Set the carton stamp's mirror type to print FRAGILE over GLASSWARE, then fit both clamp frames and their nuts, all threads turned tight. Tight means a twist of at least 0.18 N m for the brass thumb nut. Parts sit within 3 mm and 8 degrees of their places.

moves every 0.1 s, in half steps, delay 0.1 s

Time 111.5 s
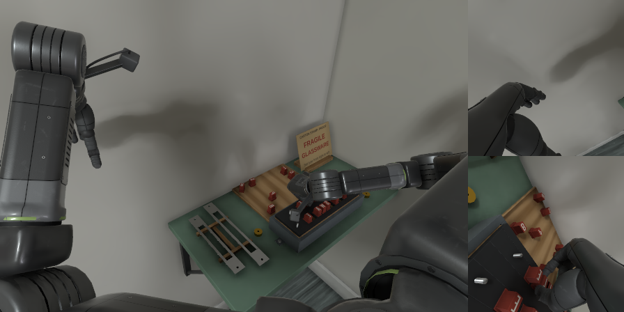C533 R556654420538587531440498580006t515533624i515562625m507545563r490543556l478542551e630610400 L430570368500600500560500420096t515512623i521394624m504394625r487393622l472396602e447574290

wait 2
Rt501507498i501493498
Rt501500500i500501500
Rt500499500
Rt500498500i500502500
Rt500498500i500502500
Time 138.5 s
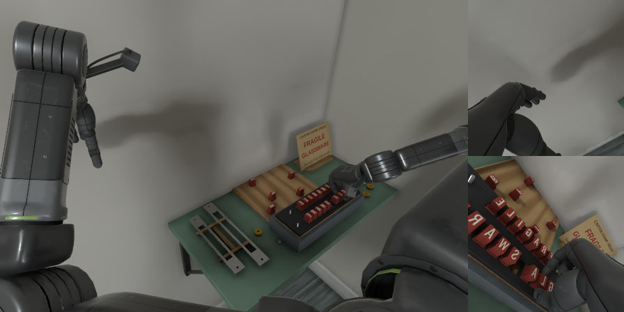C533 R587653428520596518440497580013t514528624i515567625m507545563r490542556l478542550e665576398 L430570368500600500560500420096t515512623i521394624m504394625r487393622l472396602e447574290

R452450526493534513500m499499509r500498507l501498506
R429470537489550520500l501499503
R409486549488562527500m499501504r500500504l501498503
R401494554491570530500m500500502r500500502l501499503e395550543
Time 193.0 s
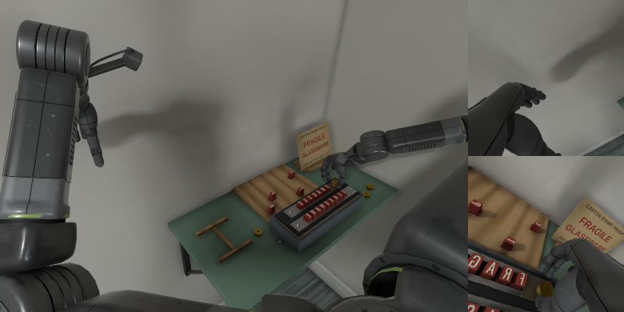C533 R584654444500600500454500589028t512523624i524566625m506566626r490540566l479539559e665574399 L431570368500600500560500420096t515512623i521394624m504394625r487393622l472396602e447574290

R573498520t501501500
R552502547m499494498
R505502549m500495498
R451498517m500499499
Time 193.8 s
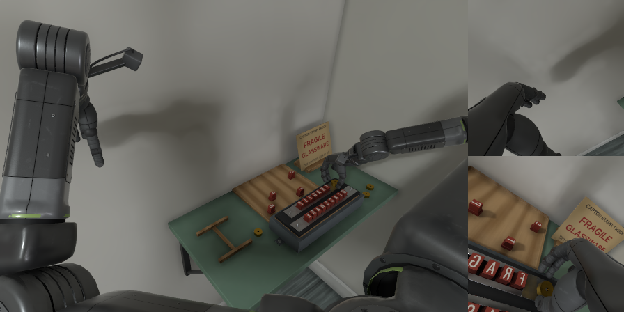C533 R584654444500600500454500589028t512523624i524566625m506566625r490540566l479539559e665575399 L431570368500600500560500420096t515512623i521394624m504394625r487393622l472396602e447574290

R574498521t501501500
R552502547m499494499
R507502548m499495499
R449498515m500499500
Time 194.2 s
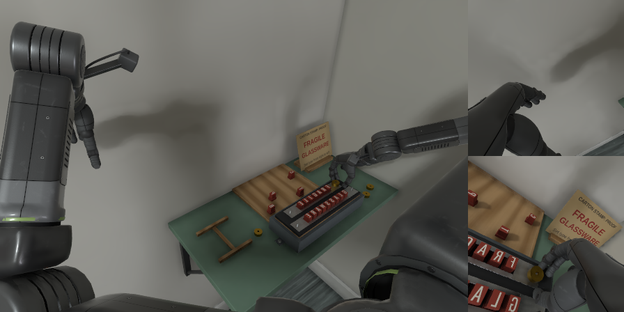C533 R593654446500600500454500589025t516527624i524569626m506567625r490540566l479539559e670571395 L430570368500600500560500420096t515512623i521394624m504394625r487393622l472396602e446574290

R426498476e462524528
R451496447t502501500m500501500
R493494444t510506500
R551498482
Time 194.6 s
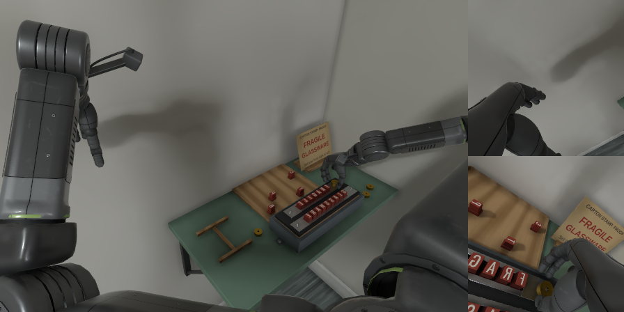C533 R583654444500600500454500589028t512523625i524566625m506566625r490540566l479539559e664575399 L431570368500600500560500420096t515512623i521394624m504394625r487393622l472396602e447574290

R574500521t501501500
R552502547t499500500m499494499
R507502548t499500500m500495499
R449498515m500499500
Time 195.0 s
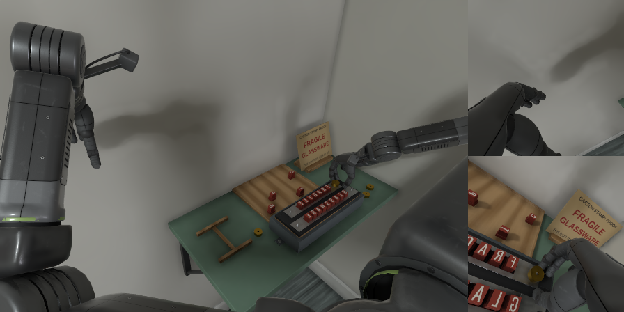C533 R593654446500600500454500589026t516527624i524569626m506567625r490540566l479539559e670571396 L430570368500600500560500420096t515512623i521394624m504394625r487393622l472396602e446574290

R427496475
R451496447
R492494439t513503501
R548496479t508505500
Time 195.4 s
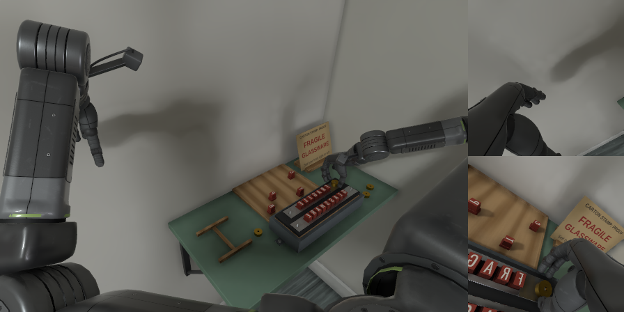C533 R584654444500600500454500589029t509523624i524566625m506566625r490540566l479539559e665575399 L431570369500600500560500420096t515512623i521394624m504394625r487393622l472396602e447574290

R574498518t502502500
R552500533t499501500m500493498
R512502525m500494498
R489500512t499500500i498494499m500499500
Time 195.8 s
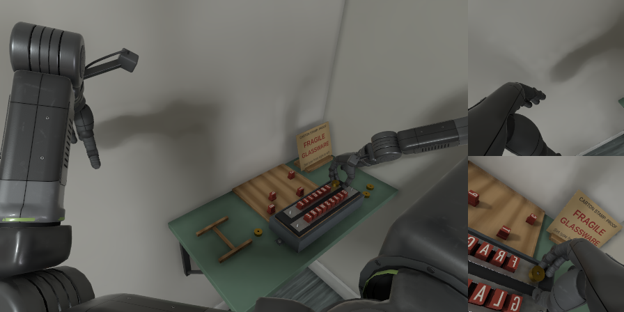C533 R593654445500600500454500589027t516527624i525571626m506567626r490540566l479539559e670571395 L430570368500600500560500420096t515512623i521394624m504394625r487393622l472396602e446574290

R493498504
Ri500499500
Ri501501500
hold
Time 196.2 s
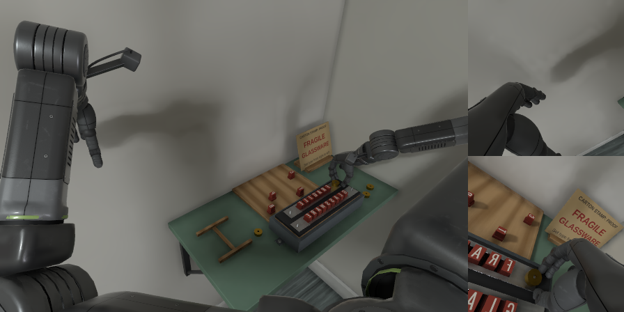C533 R592654446500600500455500589023t515527625i523565625m506566625r490540566l479539559e669572396 L430570368500600500560500420096t515512623i521394624m504394625r487393622l472396602e447574290

hold
R500496514
R495496523
R460496501
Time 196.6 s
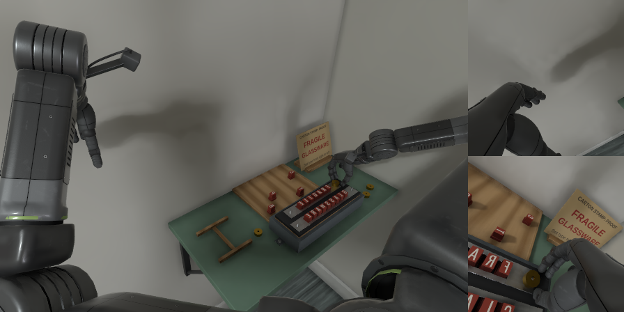C533 R592654448500600500455500589024t515527624i524567625m506566625r490540566l479539559e668572396 L430570368500600500560500420096t515512623i521394624m504394625r487393622l472396602e447574290

R434498467e467520523
R452496446
R493496444t511506500
R549498481
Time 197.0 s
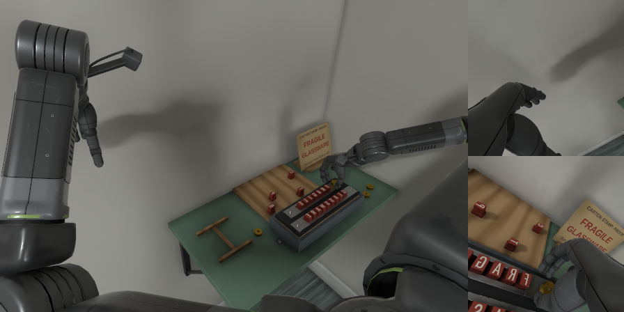C533 R584654442500600500454500589026t514525625i524567625m506566625r490540566l479539559e664575399 L430570368500600500560500420096t515512623i521394624m504394625r487393622l472396602e447574290

R573498523t501501500
R553500548t499500500m499494498
R507502548m500495498
R449498515i499497500m500499500
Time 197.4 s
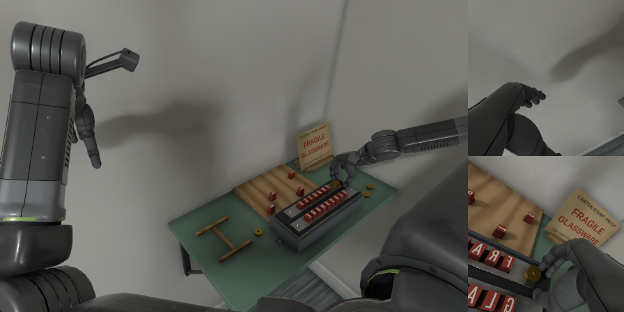C533 R593654447500600500454500589025t516527624i524568625m506567625r490540566l479539559e670570396 L430570368500600500560500420096t515512623i521394624m504394625r487393622l472396602e446574290

R426498476
R451496447m500501500
R492494442t511506500
R551496482
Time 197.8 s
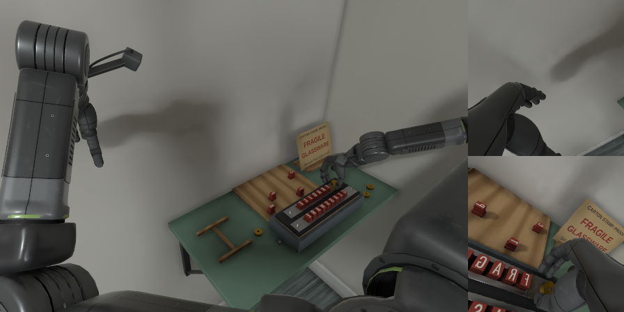C533 R583654442500600500454500589027t513525625i524566625m506566625r490540566l479539559e665575399 L430570368500600500560500420096t515512623i521394624m504394625r487393622l472396602e447574290

R575498523t501502500
R552502547t499500500m499494499
R504502548t499500500m499495499
R449498515m500499500
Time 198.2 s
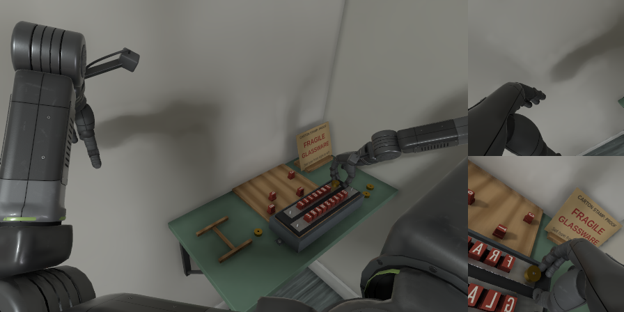C533 R593654447500600500454500589025t515527624i524567626m506567625r490540566l479539559e670571395 L430570368500600500560500420096t515512623i521394624m504394625r487393622l472396602e446574290

R427496475e464524526
R454496447e483508512
R493494444t510506500
R551498482
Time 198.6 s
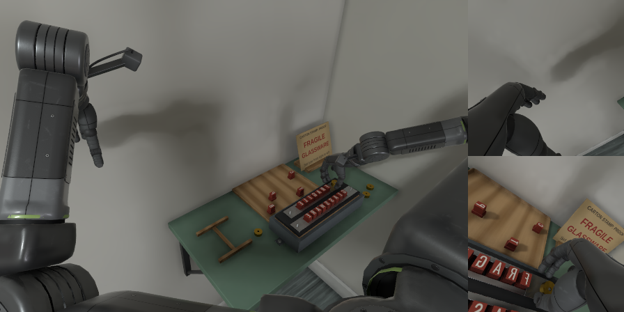C533 R584654442500600500454500589026t514525625i524566626m506566625r490540566l479539559e665575399 L430570368500600500560500420096t515512623i521394624m504394625r487393622l472396602e447574290

R574498521t501501500
R552500547
R505502549t499500500m499495499
R449498515m500499500
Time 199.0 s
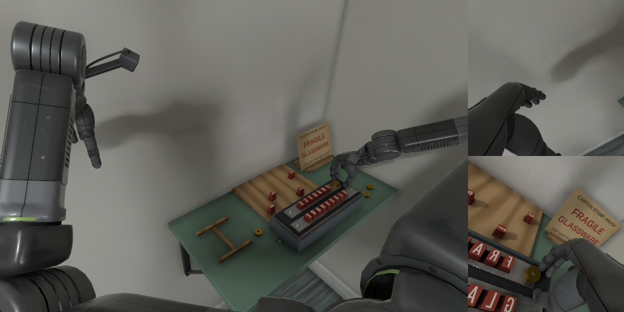C533 R593654447500600500454500589025t516527624i524567626m507567625r490540566l479539559e670570396 L430570368500600500560500420096t515512623i521394624m504394625r487393622l472396602e446574290

R427498475
R454496447
R493494444t511506500
R549496481
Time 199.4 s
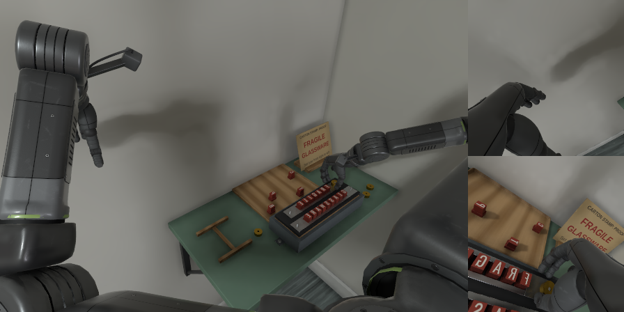C533 R584654442500600500454500589026t513525625i524566626m507566625r490540566l479539559e665575399 L430570368500600500560500420096t515512623i521394624m504394625r487393622l472396602e447574290

R574498521t501501500
R552502547
R505502549m499495498
R449498515
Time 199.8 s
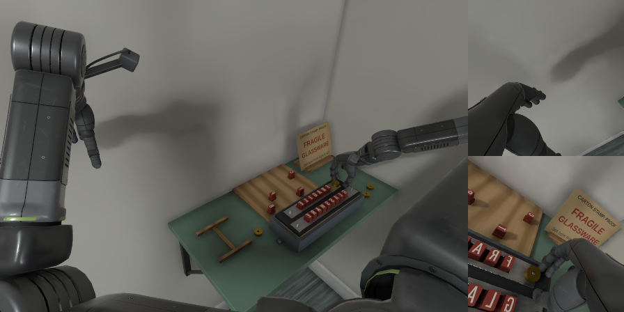C533 R593654447500600500454500589025t516527624i524567626m507567626r490540566l479539559e670571395 L430570368500600500560500420096t515512623i521394624m504394625r487393622l472396602e446574290

R427496475m499500500
R452496446m500501500
R490494441t512504501
R548496479t507505500
